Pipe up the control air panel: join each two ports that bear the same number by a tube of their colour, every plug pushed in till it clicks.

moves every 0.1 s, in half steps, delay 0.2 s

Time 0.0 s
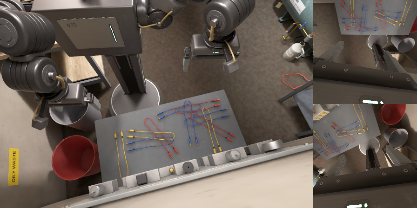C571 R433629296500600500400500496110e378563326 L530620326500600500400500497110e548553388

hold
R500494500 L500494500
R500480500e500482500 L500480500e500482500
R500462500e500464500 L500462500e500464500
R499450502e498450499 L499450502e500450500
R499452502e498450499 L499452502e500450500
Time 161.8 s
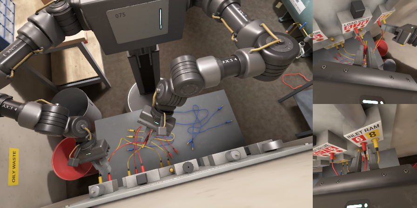C571 R443678250535568436407522472018e361609299 L482658274459575448410477537010e569602323

R421522592479452489500e363566652 L483542494510480535500
R419530584474452495500 L474548488509478534500
R420536579468452501500 L462558485505474529500
R420540575465452506500 L444568480501470527500e457582486
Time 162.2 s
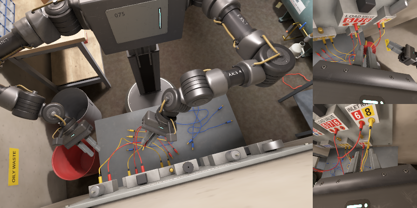C571 R431680266556560442419525447024e334620323 L481664273450570449414456525010e576616324

R413542572465450510500 L429572478499464521500e430578479
R405542569467450514500 L421568475498462513500e406586479
R398536565468450520540 L433550471498460503500e397582483
R395530563473450528540 L459530471501460496500e396564487
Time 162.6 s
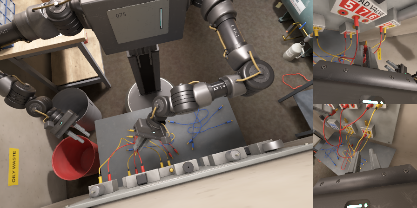C571 R414688282572550452442505418024e320624348 L470678269450561439420440505010e569631322

R394520557474452536540 L489508466501462491500e411540490
R394512553476458541540 L506494458502470489500e426522493
R404506545478466541540 L512492460501480491500e450512496
R421504534480474535540 L508496477501490496500
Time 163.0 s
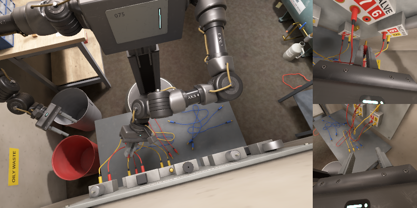C571 R396693293576555465468484407057e316622365 L462684264466562430420441487010e551644320

R444504521486482525540
R472504510494490513540
R493502503499496504530
hold
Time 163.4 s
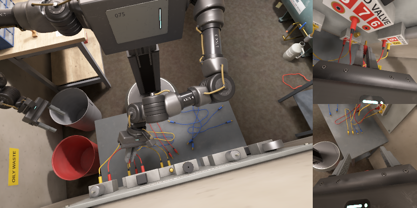C571 R380694300568566470491466406080e315619376 L464683259475564427420444479010e545646319

hold
hold
hold
hold
L518494488e512506503
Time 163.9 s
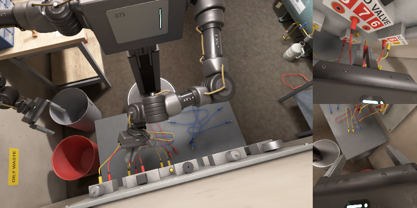C571 R379694300567568471493466406110e315619376 L464683259474564427420444479010e545646319

L531490475498500499500e519516508
L531492467e519518508
L519498471e506514506
L507500478e499512504
L503500485e497516505
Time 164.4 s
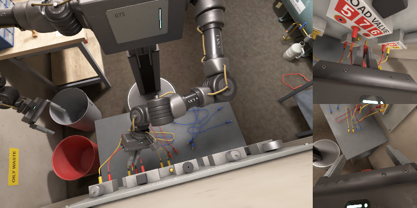C571 R379694300568568471493466406110e315619376 L467682256475563427420444480010e547648320

L502500487e495512504
L505500484499498502500e498512503
L510500478497498501500e499510504
L512502470497496501500e499510504
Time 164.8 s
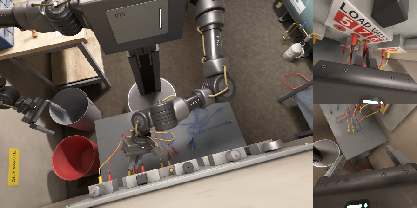C571 R379694300567568471493466406110e315619376 L469682252475563427419444480010e547650321

L514504464496496499500
L517504463496494499500
R502502494 L520504458
L522506452496492499500
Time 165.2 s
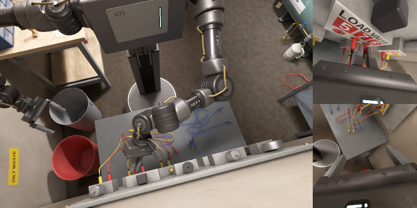C571 R379694301568568470493466406110e315619376 L469682250475563427420444480010e547652322

L523506450494490498500
L523508450
hold
L522508459
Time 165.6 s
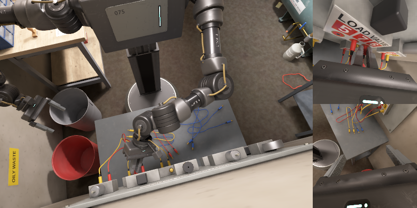C571 R378694302568567470493466406110e315619376 L470682248475563426420444479011e547652322

hold
L521506461
L515504474498496499500
L508502488500498500500
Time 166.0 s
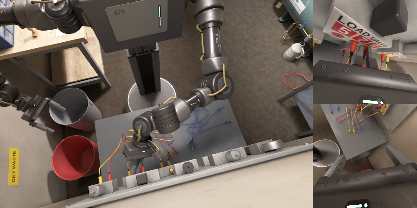C571 R378694302568567470493465406110e315619376 L470682248475563426420444480010e547652322

L501500498500500500500
L498498506502502501500
L498498506
hold
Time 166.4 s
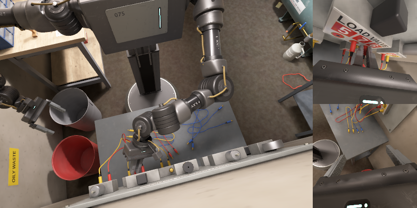C571 R379694300568568471493466406110e315619376 L470682248475563426420444479010e547653322

R499498504 L498498506
hold
hold
L497498508500502500510
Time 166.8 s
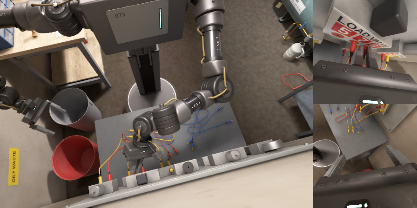C571 R379694300567568471493466406110e315619376 L470682248475563426420444480010e547653322

L497498508500502500508
hold
hold
L506490513
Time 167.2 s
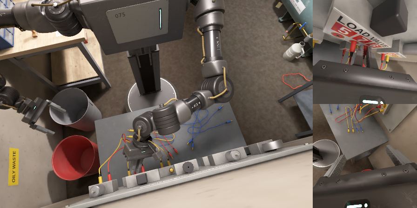C571 R379694300567568471493466406110e315619376 L469682248475563426420444480013e547653322

R501500498 L513476532502500501500e502512504
L535468549501502503500e517528514
L563472557501506506500e551536524
L582502558502510504482e576536533
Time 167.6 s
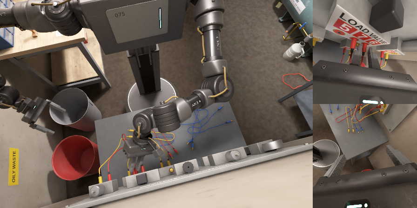C571 R379694301567568471493466406110e315619376 L470680250474563427420444480018e547654322

L583544556507510497500e579536537
L572582551510508488500
L557602544514506483500
L547610542514504478500
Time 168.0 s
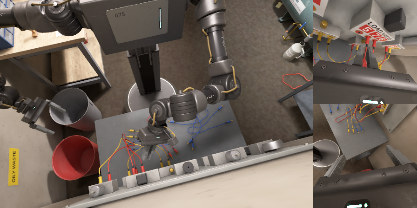C571 R379694300568568471493466406110e315619376 L481678261469563429420442483011e559661328

L542614542514500475500
L542610539510496473500
L544614536509490472500e503538525
L543614533506488473500e497536527
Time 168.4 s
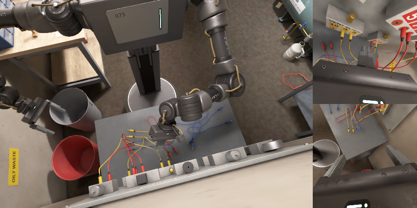C571 R379694300567568471493466406110e315619376 L493699270477573436412455482000e565669334

L540616531504484472500
L536614528504482472527
L535614527504482469500
L536612526502482471500
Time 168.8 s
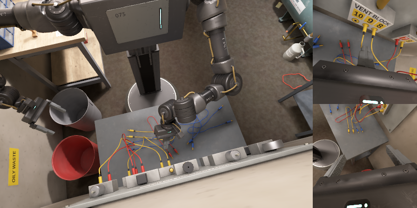C571 R379694300567568471493466406110e315619376 L501721276495578438408473473000e565676340

L535608523502482471500
L534596517504484476500
L526578507504490483500e472498489
L519552500502494489500
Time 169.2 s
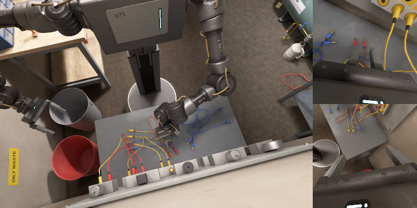C571 R379694300567568471493466406110e315619376 L507740280515578439408489463027e561681342

L508524498
L502506501
hold
L502500501
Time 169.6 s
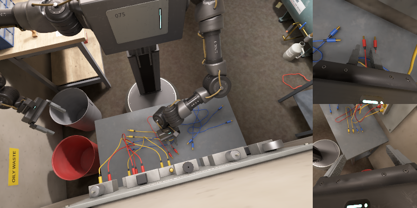C571 R379694300567568471493466406110e315619376 L511754282528577442410500457027e556681340

L501502498502498501500
L505508489510494507500
L509514482518490509500
L512524477516490508500
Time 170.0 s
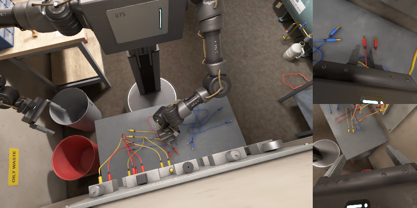C571 R379694300567568471493466406110e315619376 L512754282528577443410500456027e556681341

L510532480
L509530482
L510526485
L508518488499500502500
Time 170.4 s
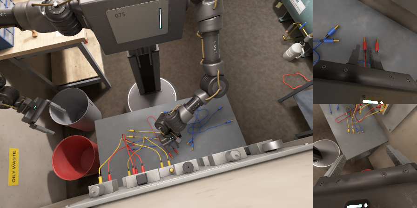C571 R379694300567568471493466406110e315619376 L513759278528583451413501451027e554681340

L505512492499500502473
hold
hold
hold
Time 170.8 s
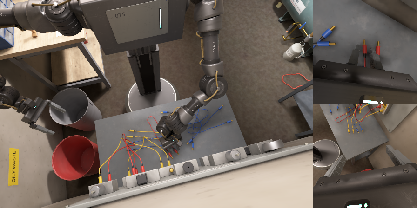C571 R379694300567568471493466406110e315619376 L515762275527583451413500451027e553681339

hold
hold
L501496503
L497474508500502500500
